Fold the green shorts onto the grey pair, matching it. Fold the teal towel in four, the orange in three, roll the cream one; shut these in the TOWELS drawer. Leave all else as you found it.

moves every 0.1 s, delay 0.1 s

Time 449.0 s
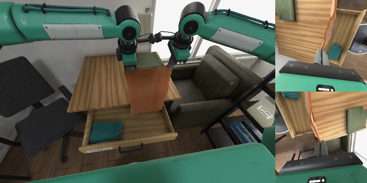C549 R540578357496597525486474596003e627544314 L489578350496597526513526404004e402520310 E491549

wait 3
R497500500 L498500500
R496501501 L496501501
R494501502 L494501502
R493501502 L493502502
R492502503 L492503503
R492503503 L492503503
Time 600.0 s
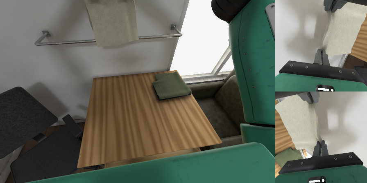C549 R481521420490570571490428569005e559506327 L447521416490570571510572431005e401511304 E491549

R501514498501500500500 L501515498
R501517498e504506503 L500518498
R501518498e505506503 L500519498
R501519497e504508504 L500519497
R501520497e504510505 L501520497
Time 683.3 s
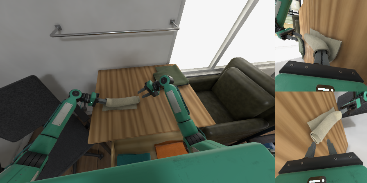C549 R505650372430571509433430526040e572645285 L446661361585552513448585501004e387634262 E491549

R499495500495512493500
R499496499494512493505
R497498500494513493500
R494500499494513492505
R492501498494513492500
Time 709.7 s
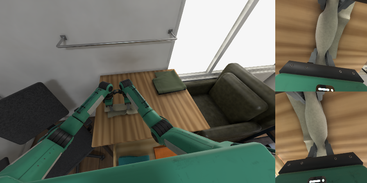C549 R482683367502599484486516598027e531634297 L448683361503599485514485402027e408630285 E491549

L500500499500500500497
L500500499500500500497
hold
L500500499500500500497
hold
L500500499499500500497
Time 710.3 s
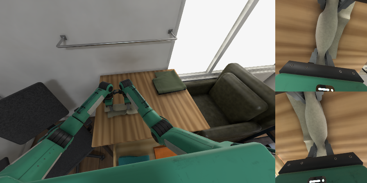C549 R482683367502599484486516598027e531634297 L447683361503599486514485402025e408630285 E491549

hold
hold
L501500499500500500497
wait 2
R502499499504500501500 L500499499504500501500
R502498499507500501500 L500498498507500502500
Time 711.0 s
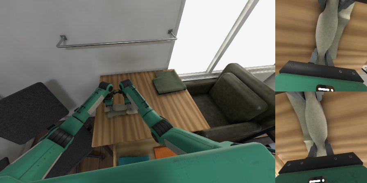C549 R482683366502599486486514598027e532635296 L448683361502599487514487402024e408630284 E491549

R502497498509500501497 L500496497509500502497
R502495498510500501500 L501495498509500501500
R502495497511500502497 L501495498510500501497
R502494498512500502500 L500494498511500502500
R502495497511500502497 L500495497511500502497
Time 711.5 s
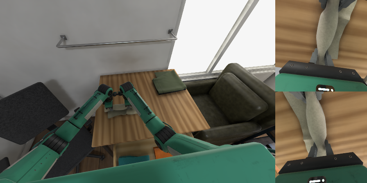C549 R483681366499600502486498599026e536640290 L448681361500600502515502401023e404632279 E491549

R502495498511500501500 L500495497511500502500
R502496498512500501500 L500497497512500502497
R502497497513500502500 L500497497513500502500
R502498496513501502500 L500497496513500502497
R503498497514501502500 L500497496513500503500
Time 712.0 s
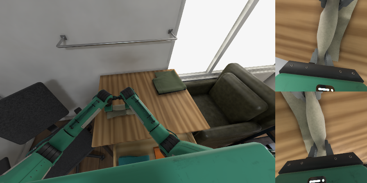C549 R483680364496596526486473595025e543647280 L448679359496596526514527405021e397636269 E491549

R503497498514500502500 L500498496514500503497
R503498497514500502500 L500497496514500502500
R503498497513500502500 L500497496513500502500
R503498497513500502500 L500497496513500502500
R503498497513500501500 L500498497513500502500
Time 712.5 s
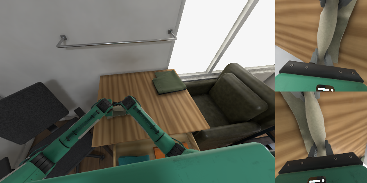C549 R483678363492587549487450586026e550651271 L448678358493587549512550414021e393638260 E491549

R502499496512500501500 L499499496512499502500
R502500497512501502500e509505484 L500500497512499502500
R503501498512501502500 L500501497512500502500
R503501497512500501500 L500501497512500502500
R502501497512500501500 L499501496512500503500
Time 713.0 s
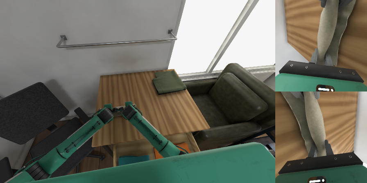C549 R483679362490574567489432573025e556654263 L448679357491574567511567427021e391641251 E491549

R502501498512500502497 L499501496512499503500
R502501498511501502500 L500501497511499502500
R503501498510501501500 L500501498510500502500
R503500499508500501500 L499500499508500502500
R502500500505500500500 L499500499505500501500
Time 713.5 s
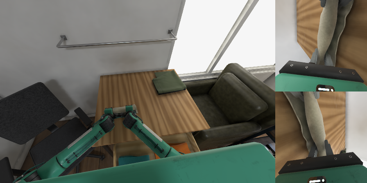C549 R483679360488560579491420559025e560655257 L448679355489560579508580440021e392643244 E491549

hold
hold
hold
R502499499 L499499499
R502498499499501500508 L500498498499499500512
R502497499 L500497498
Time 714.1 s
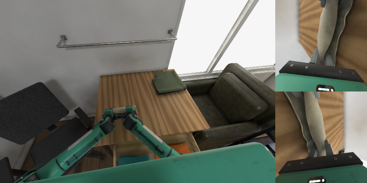C549 R483679360488559580491419558025e560655256 L448679355489559580508581442021e392643243 E491549

R502497499498501500506 L500497498498499500515
R501498496495501500500 L501498497495499500500
R501499494492500499504 L501499495492499499504
R501499493490500498500 L502499494490500499500
R501499493489500498505 L502499493489500498505
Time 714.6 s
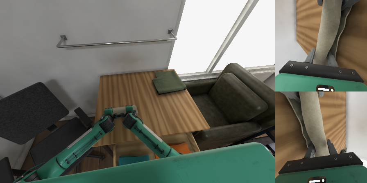C549 R484679359489566575491425565041e558655257 L448679354488566574510575435042e391643246 E491549

R501499493488500499500 L502500493489500498500
R501500492488500499506 L502500492489500498506
R502500492488500498500 L502499493489500498500
R502500493489500498503 L501500493488500499500
R501500494490500499500 L501500494489500499500
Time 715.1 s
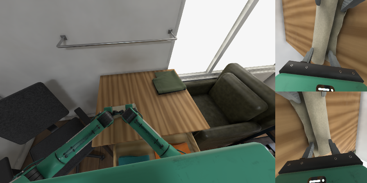C549 R484679355492580559489441580055e554654261 L449679350491580559512560421053e391641251 E491549

R501500495491500499500 L501499495491500499505
R501499496491500499500 L501500496492500499500
R501499496492500499505 L501500496492500499500
R501500496492500499500 L501500496492500499500
R501500496493500499500 L502499497494500499500
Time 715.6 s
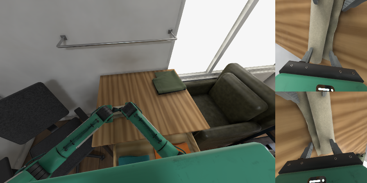C549 R485679353493588546488453588060e551653264 L449679348492588546513547413058e392640254 E491549

L502499498496500499500
L501499499499500500503
L500499499500500500500
hold
hold
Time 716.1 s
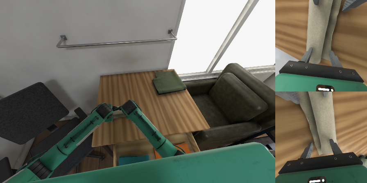C549 R485679352494591541488459590060e550653265 L449679347493591540514541410061e393640256 E491549

hold
hold
hold
R502499500
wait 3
R499497501497500500500 L501496501497500500500
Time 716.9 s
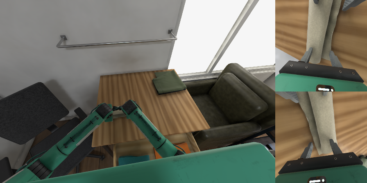C549 R485679353494591541488459590060e550653265 L449679347494591540514541410061e393640256 E491549

R498495503494500499500 L501494504495501499500
R498493505493499498500 L501493507494501499500
R499493506493499499500 L500494507492500499500
R499496506492500499500 L500495507492500499500
R499499507492500499500 L500498507492500499500
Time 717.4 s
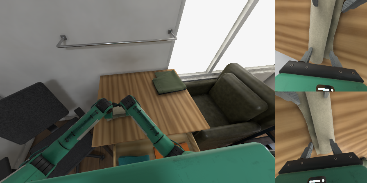C549 R484677355496595532486468594060e546651271 L449677350495595532514532406061e395639261 E491549

R499500507492500499500 L500500507492500499500
R499500506492500499500 L499501506492500499500
R499499505493500499500 L500500505493500499500
R501500504493500499500 L500500504493500499500
R501502502494500499500 L500501502494500499500
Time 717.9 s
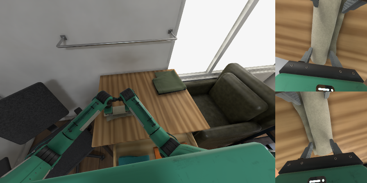C549 R483677358498598518486482597060e541647278 L449677353497598518514518403061e398636268 E491549

R500504499495500499500 L501503500496500499500
R500504498497500500500 L501505498497500499500
R501503498498500500500 L501504498497500500500
R502502497 L501502497
R501500495499500500500 L502500495
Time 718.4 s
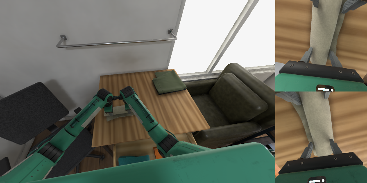C549 R483680359499600509486491599060e539645281 L449679354499600509514509401061e400636271 E491549

R502499493 L501499493
R502499492 L501498492
R502499491 L501499491
R502499490 L502499490
R502499490 L502499489
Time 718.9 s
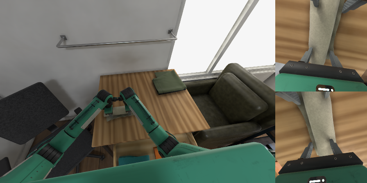C549 R484680356499600509486491599060e540646279 L449679351499600509514509401061e399637269 E491549

R502499490 L502499489
R502499490 L502499490
R502499490 L502499490
R502499490 L502499490
R503499490 L502499491
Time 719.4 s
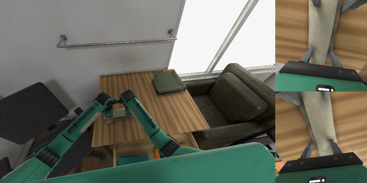C549 R485680350499600508486491599060e541648275 L450679345498600509514509401061e397638265 E491549

R503499490e499502492 L502499491
R502500490 L503499490
R502500490 L502500489
R502499490 L502500489
R502499490 L502499490
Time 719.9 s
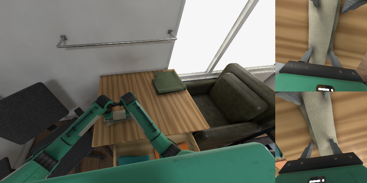C549 R485680346499600509486491599060e542650271 L451680341498600509514509401061e396639263 E491549

R502500490 L502499490
R502500491 L502500491
R502499492 L502500492
R502499494 L501500493
R502500495 L501499495
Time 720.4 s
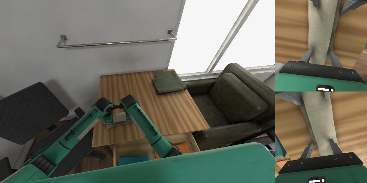C549 R486680341499600509486491599060e543651267 L451680336498600509514509401061e395640259 E491549

L501499497
hold
R501499499
hold
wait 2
R501496499503500500503 L501496499502500500500
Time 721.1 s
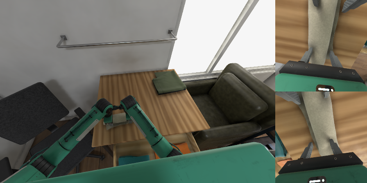C549 R486680340499600508486491599060e543652267 L451680335498600509514509401061e395640259 E491549

R501493499505500501504 L501493499504500500504
R500491499506500501500 L501492498506500500500
R500492499505500501509 L502492499506500500509
R499495501 L501495501
R499498504500500500508 L501497503500500500508
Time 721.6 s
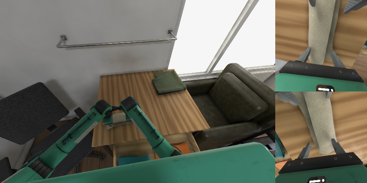C549 R486677340498599516486484598073e545652265 L452677335499599516514516402073e393640257 E491549

R499498507 L501498504498500500500
R498498508499500500509 L501498505498500500509
R498498508499500500500 L501499504
R499499506498500500500 L501499504498500500500
R500503504496500500500 L501502503497500500500
